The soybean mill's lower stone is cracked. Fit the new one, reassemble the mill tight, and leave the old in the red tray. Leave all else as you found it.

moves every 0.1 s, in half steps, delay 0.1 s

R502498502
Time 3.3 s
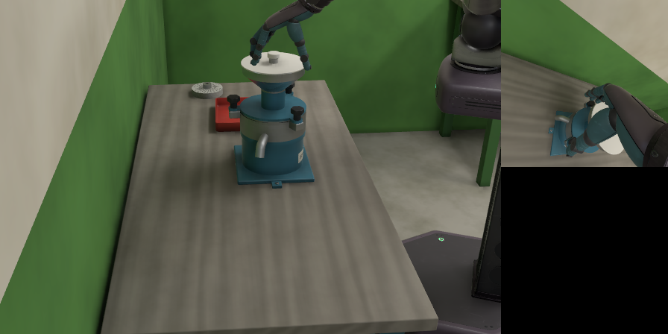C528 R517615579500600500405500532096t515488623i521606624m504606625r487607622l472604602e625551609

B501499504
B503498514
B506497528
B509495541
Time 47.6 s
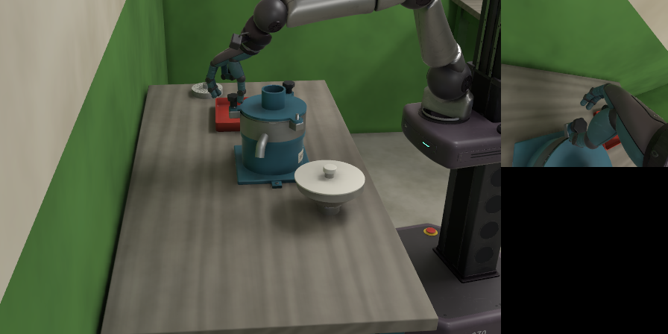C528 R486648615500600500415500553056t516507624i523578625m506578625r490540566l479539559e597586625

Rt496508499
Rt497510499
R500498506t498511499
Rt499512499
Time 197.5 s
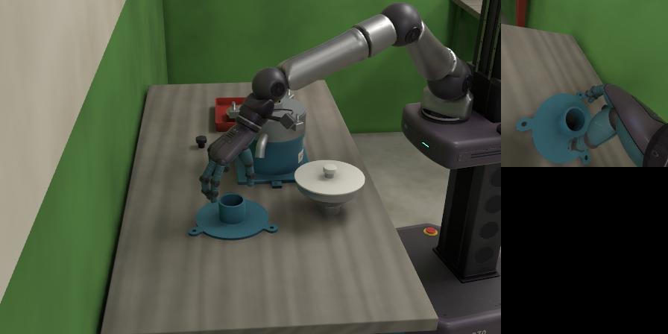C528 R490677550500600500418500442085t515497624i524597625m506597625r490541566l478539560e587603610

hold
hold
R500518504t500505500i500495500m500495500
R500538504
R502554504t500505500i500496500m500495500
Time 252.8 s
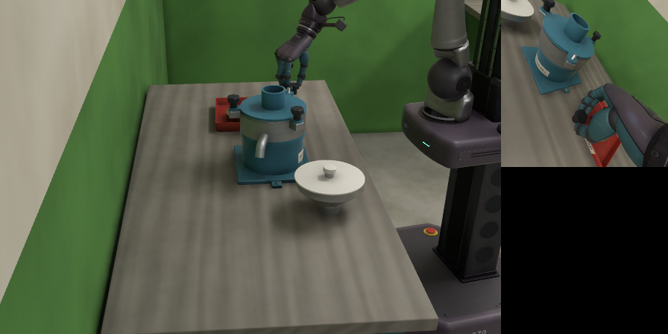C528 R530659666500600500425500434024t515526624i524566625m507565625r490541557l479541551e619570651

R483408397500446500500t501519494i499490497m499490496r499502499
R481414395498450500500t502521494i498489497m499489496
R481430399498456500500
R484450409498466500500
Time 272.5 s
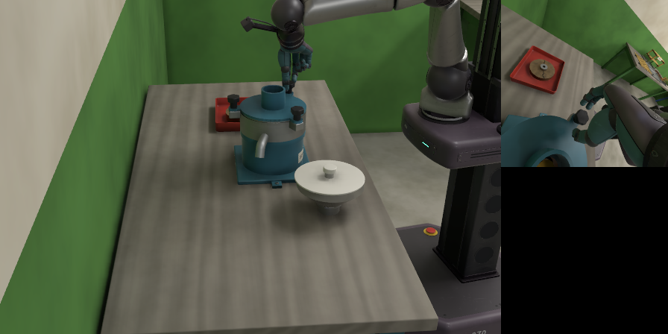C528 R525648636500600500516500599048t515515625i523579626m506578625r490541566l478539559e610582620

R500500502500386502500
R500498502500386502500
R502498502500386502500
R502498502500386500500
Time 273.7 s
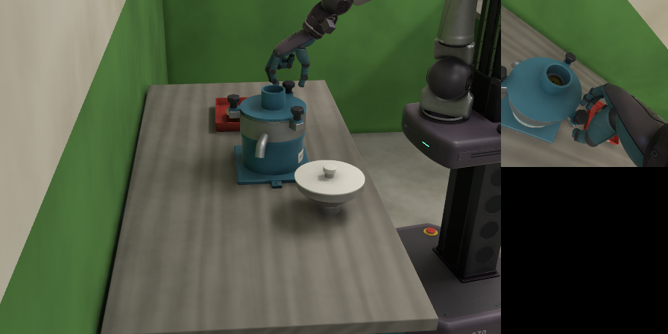C528 R525648636500600500400500501048t515515625i523579626m506578625r490541566l479539559e634568658

R502498502500500500500
Rt500504500i500496500m500497500
Rt500505500i500495500m500495500
Rt500505500i500495500
Rt500505500i500494500m500496500
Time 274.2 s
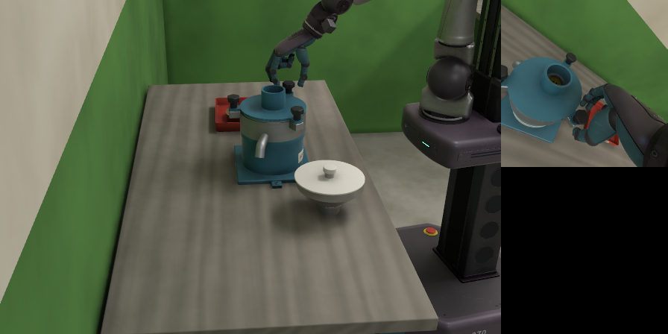C528 R525648636500600500400500501042t515518625i523575626m506575625r490541566l479539559e635568659

Rt500504500i500494500m500496500
Rt500504500i500494500m500496501
Rt500505500i500494500m500496501
Rt500505500i500494500m500495500
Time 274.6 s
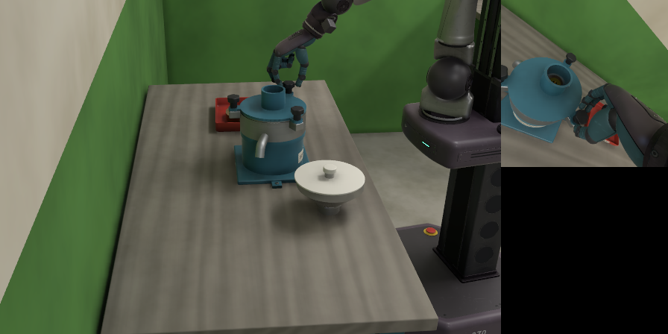C528 R525648636500600500400500501031t515524625i523568626m506570625r490541566l479539559e635568659

Rt500502500i500499500m500494500
Rt500500499i500500499m500494499
Rt500510497i499493498m500496498r500500499
Rt501520494i499487497m500492496r500500497l500500498
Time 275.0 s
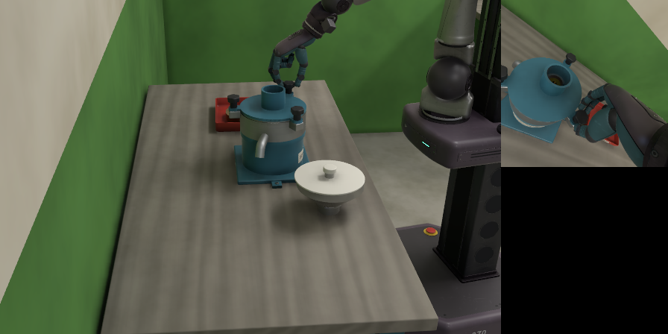C528 R525648636500600500400500501027t515525625i524567626m506566626r490541566l479539559e635568659

R502500502500502500500t502525492i498485496m500490495l501500497
R502500502500524500500t502521494i498488496m500491496r500500497
R502500502500552500500r500500497l501501498
R502498502500576500500t502521494r500500497l500500498
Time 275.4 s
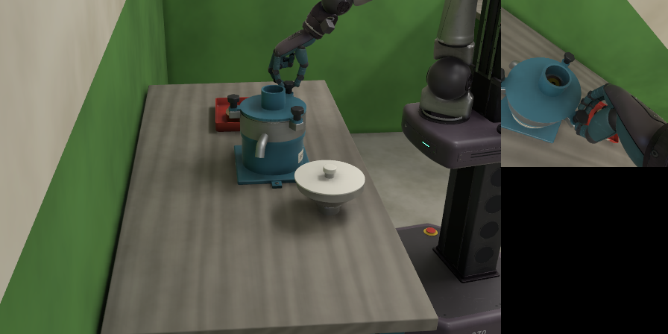C528 R525648636500600500400500508023t515527624i524565626m507566625r490541563l479540557e634568658

R500498502502594500500t504524492i498487496m499489495r500500497l500500498
R500498502502606500500t505526492i498485496m499487495r500500497l500500498e462510414
R500498502502614502500t505528490i497484495m499486494l500501498
R502498502500616502500t506529490r500501497l500501498
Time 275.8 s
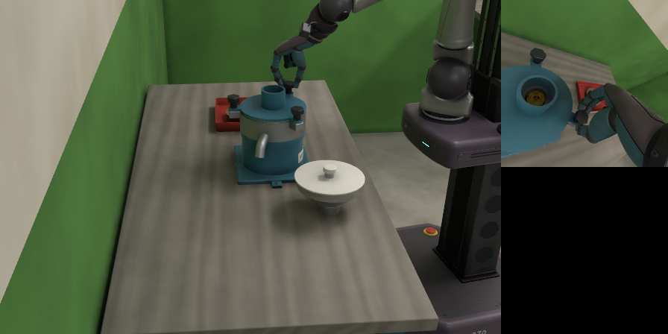C528 R525648636501600500420501560023t513527624i525564626m507566625r490540559l479540554e630569650

R502498504500616500500l500501498
R502498504500616500500t510529490
R504498504500616500500t511529490r499501499l500501499
R504498504500608500500
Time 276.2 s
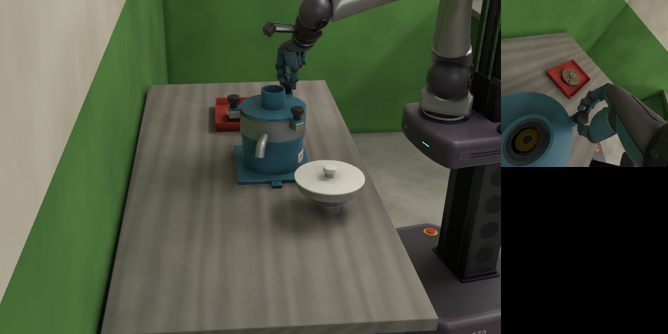C528 R525648636499600500476500597022t509528624i525563625m507566625r490541557l478541552e621574631

R504498502500584498500t514529489r499501499
R502498502500468500500
Rt518529489m499485494r500501499
hold
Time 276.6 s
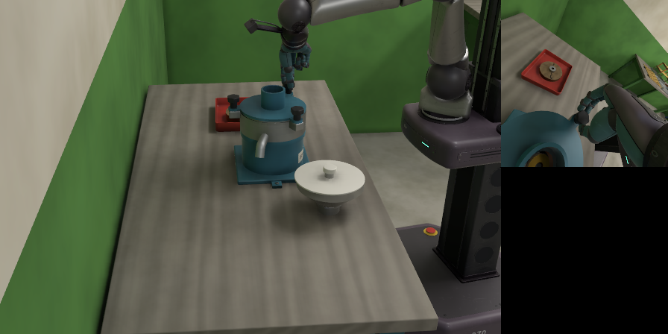C528 R525648636499600500499500600022t509528624i525563625m506566625r490542556l478542551e612581621

R498500502500486500500
Rt512529489i496484494m499488495
R498498502t506515496i498492498m499493498
Rt500499500i501500500m501500500
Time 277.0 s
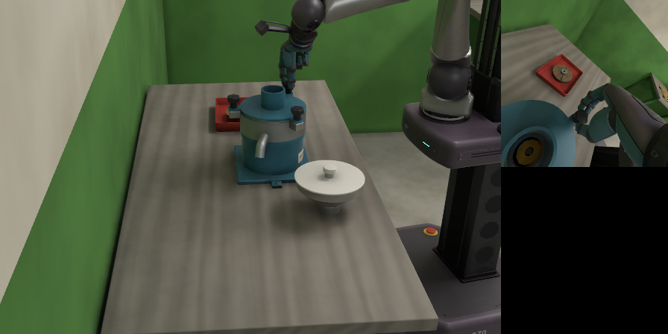C528 R525648636499600500486500599023t514527624i525565626m506565625r490543556l478542551e617577626

R498496502t500498500i501502500m501502500
R500496502t501496500i500504500m501504500
R498486502500496500500t501491500i500511500m500510500r500499502l500499501
R498468500500484500500t502489500i499512500m500514500r500498506l501498505
R490456494500466500500t501493500m499508500r500498506l500499503
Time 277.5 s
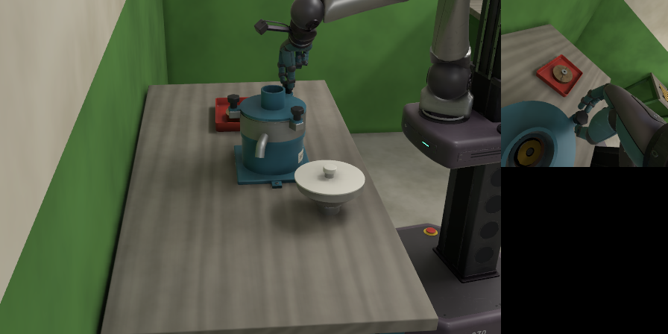C528 R525647636499600500485500599034t514522624i525570626m507571625r490542556l478542551e617577626

R479458487500444500500r500497504l501498503
R469468483500430500500i499500500m500499500r500500504l501498503
R467478479500422500500
R467484479500420500500t500501500m500499500r500501503
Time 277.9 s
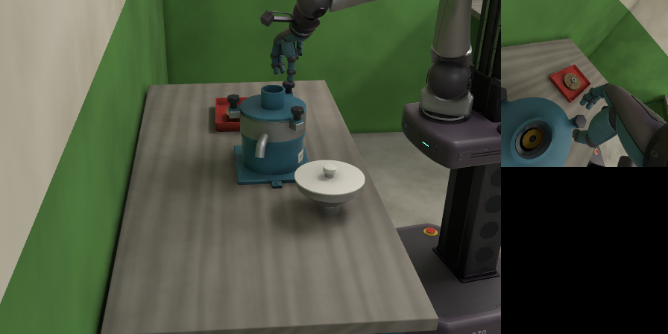C528 R522640634500600500459500591049t515515624i524579626m506579625r490539563l479539556e621574632

R467486479500418500500l500500501
R467488481498418500500l500500501
R469490483498418502500
R469492483498418502500l500501501
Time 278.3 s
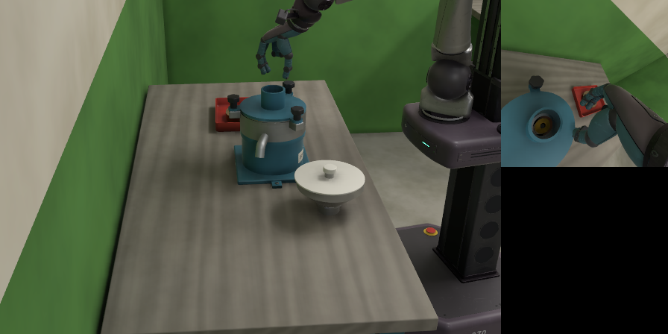C528 R516638630501600500421501561048t515515624i524578626m506578625r490540566l479538558e623571640

R471494481500420502500
R471496481500420502500
R471496481500418502500
R471496483498418502500
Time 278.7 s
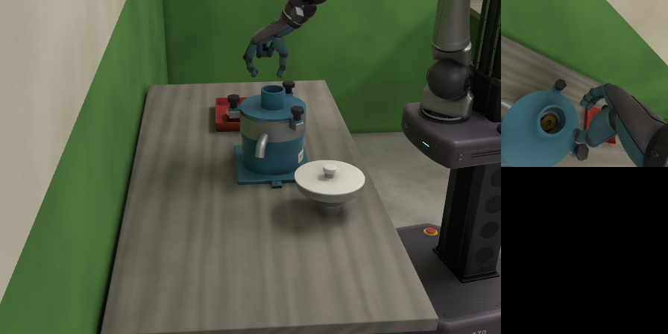C528 R510637626501600500401501517048t515515624i524578626m506578625r490540566l478539559e623570646

R469498483498418500500
R469500483498418500500
R469500483498418500500
R471500483498418502500
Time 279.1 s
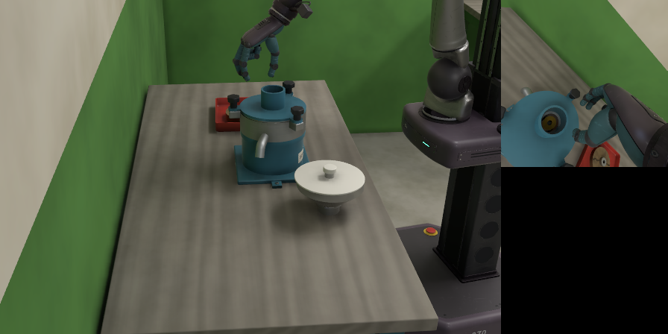C528 R505637622501600500405501468048t515515624i524578626m506578625r490540566l478539559e616571649

R469500481498418502500
R469502481498418500500
R467506481500418500500
R467508481500418500500
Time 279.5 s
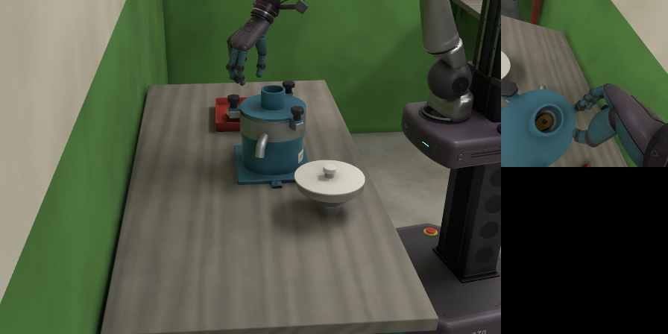C528 R500638619500600500431501427048t515515624i524578626m506578625r490540566l478539559e603575651

R467510479498418500500
R467516479498418500500
R467526479498418500500
R473538483498432500500
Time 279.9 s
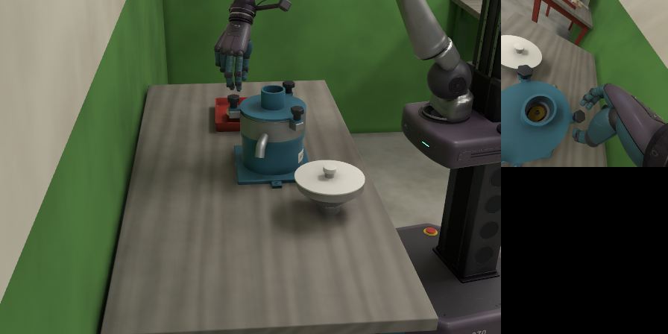C528 R494639615500600501474501403048t515515624i524578626m506578625r490540566l478539559e585585653

R484548491498456500500
R496542496
R502526502500494500500
hold
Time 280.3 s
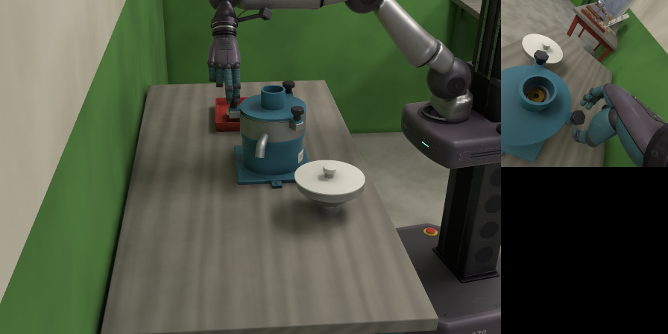C528 R490647612500600500505500400048t515515624i524578626m506578625r490540566l478539559e572596653

hold
hold
hold
Rt500505500i500494500m500495500
hold
